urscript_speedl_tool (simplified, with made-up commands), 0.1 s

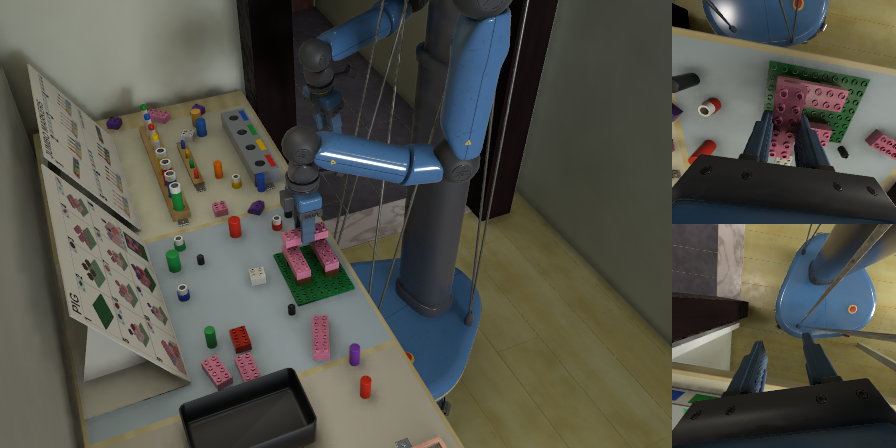R -16 968 1456, 14 98 13, 68 0 -73, 46. L -65 974 1069, 0 100 0, 38 0 -93, 30. Base. Camera 1056, 0 67 75, 100 0 0

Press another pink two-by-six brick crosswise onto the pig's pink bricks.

right: speedl(in_tool([0.000, 0.000, 0.000, 0.00, 0.00, 0.00]), a=5)
right: rq_move(130)
left: speedl(in_tool([0.000, 0.000, 0.000, 0.00, 0.00, 0.00]), a=5)
left: rq_move(255)
set_base([0.000, 0.000, 0.00])
